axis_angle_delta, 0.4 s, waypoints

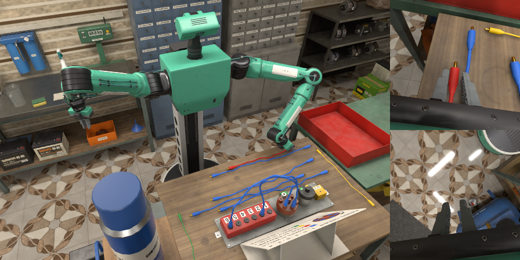R -38 -618 240, 1 0 -100, 50 87 0, 17. L 372 485 21, 1 71 -71, 100 -1 0, 21. Base. Camera 1209 -430 1128, -72 26 -65, 36 93 -3

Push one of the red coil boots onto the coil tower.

right position: 0.0 0.0 0.0
left position: -0.1 0.0 -0.8; rotation: -0.13 -0.98 0.13 0.2; gripper: 0.0
base: 0.0 0.0 0.0
